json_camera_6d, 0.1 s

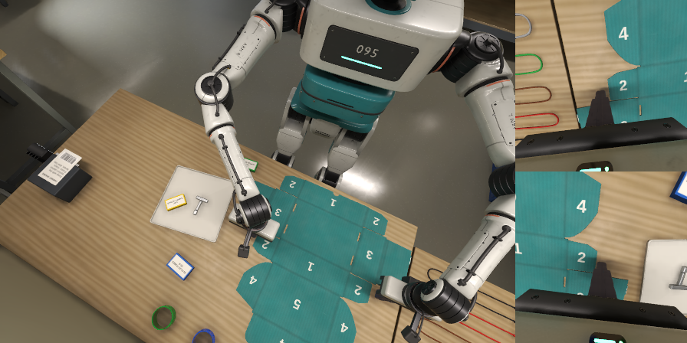R -14 196 774, -3 42 91, -90 -40 16, 0. L 360 362 710, -2 42 91, -90 -40 16, 0. Base. Camera 809, 3 -42 -91
{"right": {"position": [-0.014, 0.196, 0.774], "rotation": [-0.428, 0.814, -0.391, -0.903, -0.400, 0.157], "gripper": 0.000}, "left": {"position": [0.360, 0.362, 0.710], "rotation": [-0.433, 0.813, -0.389, -0.901, -0.402, 0.163], "gripper": 0.000}, "base": [0.000, 0.000, 0.000]}

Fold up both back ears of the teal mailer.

{"right": {"position": [-0.016, 0.197, 0.775], "rotation": [-0.428, 0.815, -0.391, -0.903, -0.400, 0.156], "gripper": 0.000}, "left": {"position": [0.360, 0.364, 0.710], "rotation": [-0.434, 0.813, -0.389, -0.901, -0.402, 0.165], "gripper": 0.000}, "base": [0.000, 0.000, 0.000]}
